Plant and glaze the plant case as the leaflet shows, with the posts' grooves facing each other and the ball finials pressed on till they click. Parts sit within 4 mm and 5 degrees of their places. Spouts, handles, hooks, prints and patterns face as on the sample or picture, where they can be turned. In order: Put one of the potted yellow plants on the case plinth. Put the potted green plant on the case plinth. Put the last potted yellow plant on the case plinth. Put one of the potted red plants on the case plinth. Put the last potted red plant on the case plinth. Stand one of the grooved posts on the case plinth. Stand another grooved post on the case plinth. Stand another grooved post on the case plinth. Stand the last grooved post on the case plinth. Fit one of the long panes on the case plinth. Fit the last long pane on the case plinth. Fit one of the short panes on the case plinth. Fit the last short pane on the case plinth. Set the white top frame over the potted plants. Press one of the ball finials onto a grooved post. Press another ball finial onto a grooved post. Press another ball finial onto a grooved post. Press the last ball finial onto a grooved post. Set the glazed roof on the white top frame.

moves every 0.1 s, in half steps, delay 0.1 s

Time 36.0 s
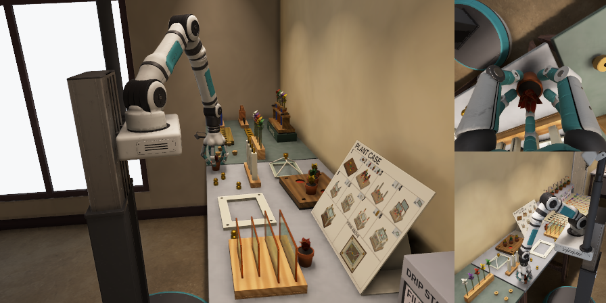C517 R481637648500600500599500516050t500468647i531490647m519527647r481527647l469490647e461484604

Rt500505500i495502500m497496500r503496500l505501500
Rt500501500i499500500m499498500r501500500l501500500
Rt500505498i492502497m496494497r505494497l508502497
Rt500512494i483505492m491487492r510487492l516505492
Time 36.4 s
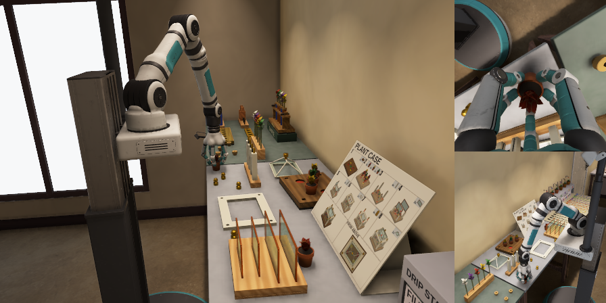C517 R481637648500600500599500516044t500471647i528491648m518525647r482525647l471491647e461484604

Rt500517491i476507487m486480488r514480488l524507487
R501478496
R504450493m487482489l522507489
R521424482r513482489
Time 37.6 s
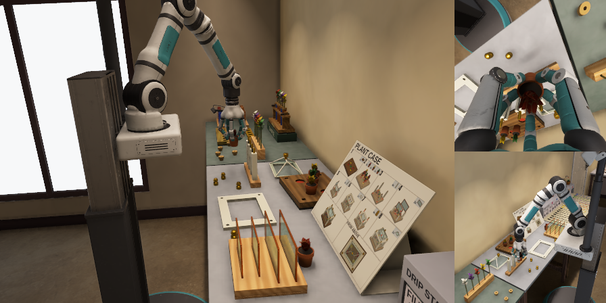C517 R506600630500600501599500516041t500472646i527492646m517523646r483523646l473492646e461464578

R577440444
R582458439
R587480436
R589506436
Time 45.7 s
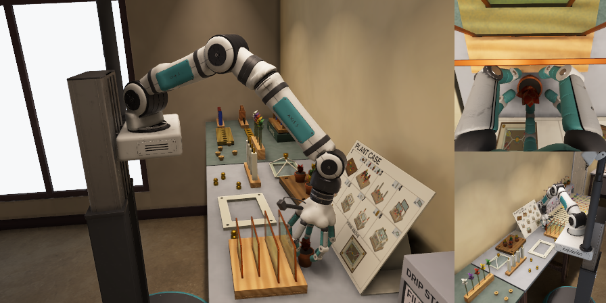C517 R549636457476597499576519563058t500463647i535488647m522530647r478530646l465489647e500505497

Rt500505500i495502500m497496500l505502500
Rt500505500i494502500m497496500r503496500l505502500
Rt500505500i494502500m497496500r503496500l505502500
Rt500506500i494502500m497496500r503496500l505501500
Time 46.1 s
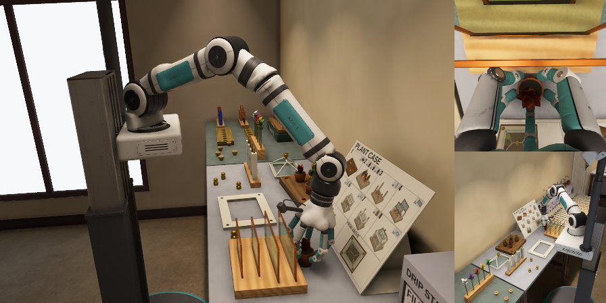C517 R549637456476597499576519563047t500469647i530491647m519526647r481526647l470490647e501506497

Rt500502499i497501498m499498499r501498499l502501499
Rt500508496i488503494m494491495r506491495l510503495
Rt500514493i481506490m489484491r512484491l518506491
Rt500517491i477507487m486481488r514481488l522507488
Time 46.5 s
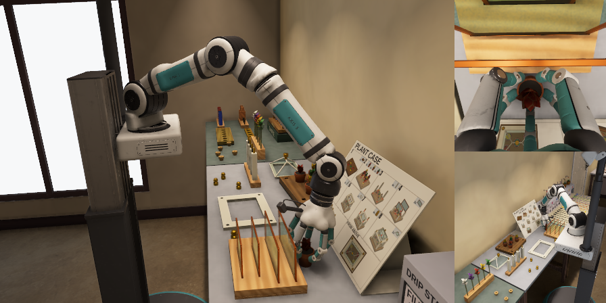C517 R549637457476597499576519563043t500472647i527491646m517524646r482525646l472491646e501506497

R498478501t500516492i478507488m487482489
R498452501r513481489l521507489
R499422506
R496402516500502500500
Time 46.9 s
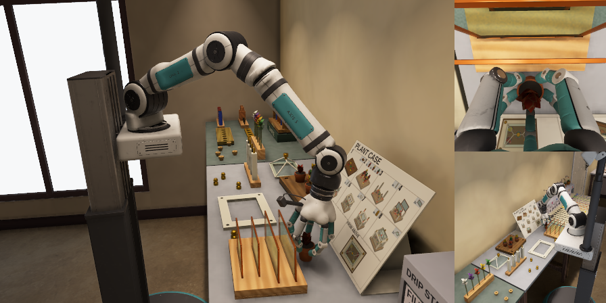C517 R549630457477597499576519563041t500473646i526492646m517523646r483525646l473491646e499503498

R494400536500508500500
R488412559500516498500
R489436582500522498500
R490458596500526498500
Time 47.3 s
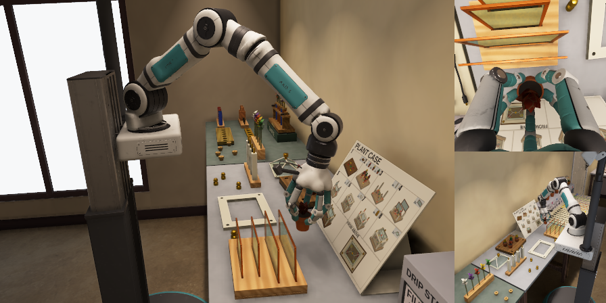C517 R548611466478598500581518556041t500473646i526492646m517523646r483525646l473491646e493488504

R495476603500528498500
R500486607500530498500
R506488608500532498500
R512488607500532498500
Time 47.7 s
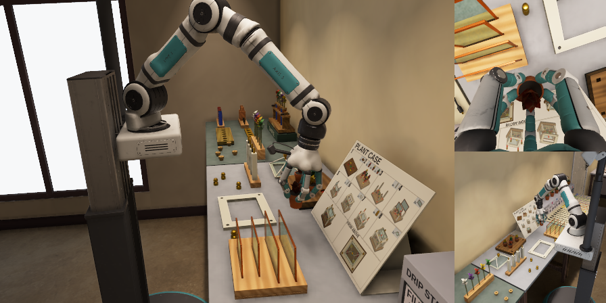C517 R548607488480598504591517538041t500473646i526492646m517523646r483525646l473491646e490478514

R519488605500532498500
R526490602502532500500
R534490600502532500500
R541488598502532499500
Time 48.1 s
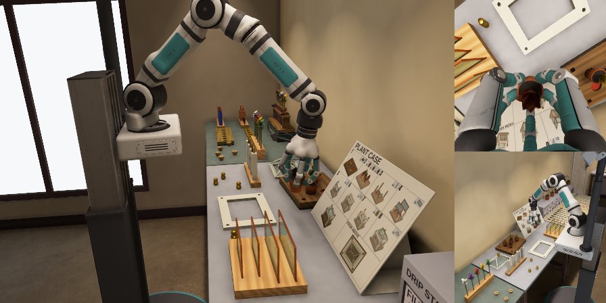C517 R553605511482598509597517515041t500473646i526492646m517523646r483524646l473491646e490475524

R546488595502532499500
R553488590502532500500
R560492586502532500500
R565494583504532501500
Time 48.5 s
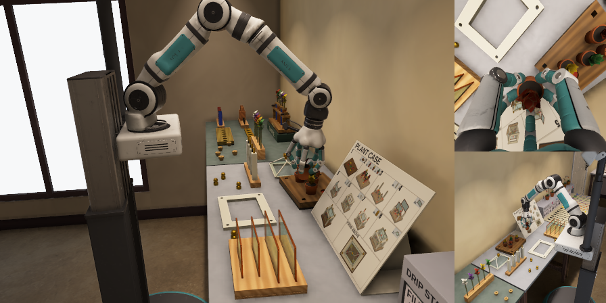C517 R564603532484598513598517491041t500473646i526492646m517523646r483524646l473491646e494477532

R568498577504530501500
R573504574502530500500
R573522566502528500500
R567544557504524501500
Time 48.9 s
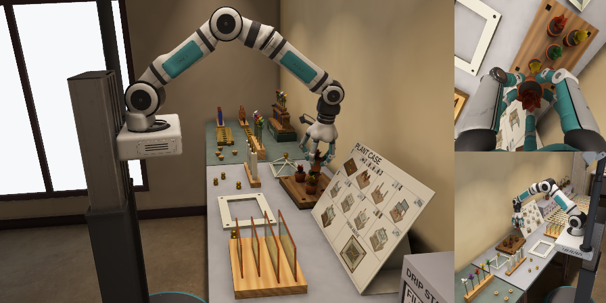C517 R580603549487598518593518469041t500473646i526492646m517523646r483524646l473491646e501485539

R554570541502518499500
R537586527502512499500
R518582510
R504564501500502498500
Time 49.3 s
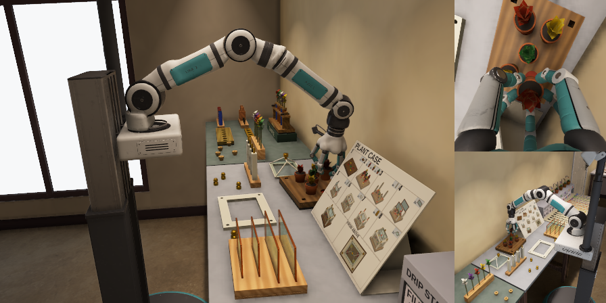C517 R590619557488597521589520459041t500473646i526492646m517523646r483525646l473491646e511501542

R499536498
R499512498
hold
hold
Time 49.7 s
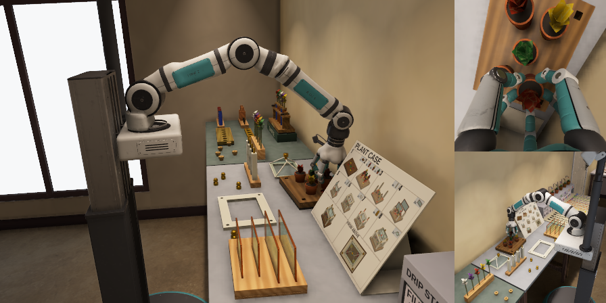C517 R591626557489597521589519458041t500473646i526492646m517523646r483524646l473491646e513507543

R499502498
R499514498
R497524497
R497524497
R499518498
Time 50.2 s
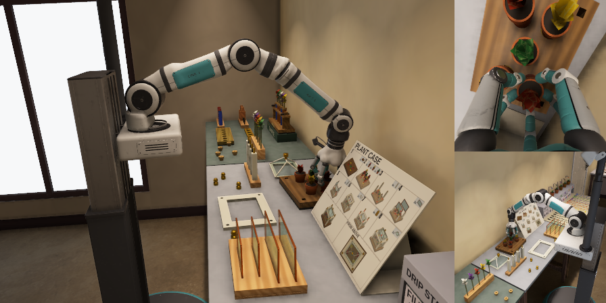C517 R591629557489597521589519458041t500473646i526492646m517523646r483524646l473491646e514509542

hold
hold
hold
R496500499t500510496i485505494m491488494r509488494l514505494
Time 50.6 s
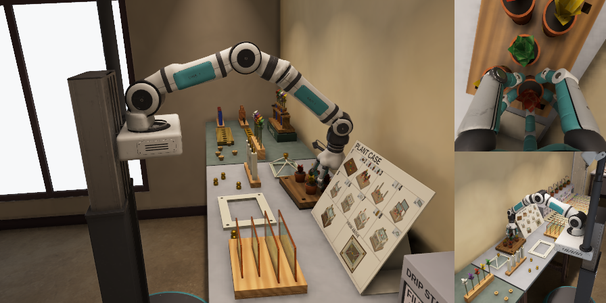C517 R591632557489597521589519458041t500473646i526492646m517523646r483524646l473491646e515510542

Rt500502499i496501499m498497499r502497499l503501499
Rt500499500i501500500m500501500r499500500l499500500
Rr499500500
Rt500500499m500501500r499500500
Rt500499500i500500499r500501500l499500500
Rt500497500i503499500m502502500r498502500l497499500
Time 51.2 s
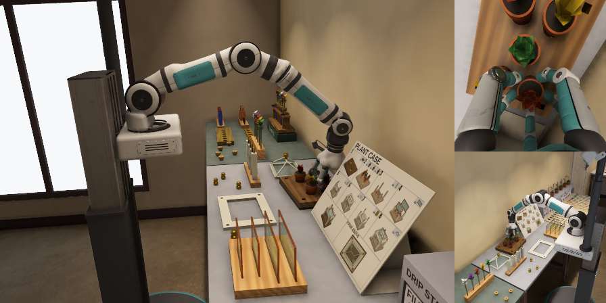C517 R590632557489597521589519458046t500471646i528491646m518525646r481526647l471491646e515510542

Rt500497500i503499500r498503500
Rr499501500
Rt500498500i502499500
R500490498
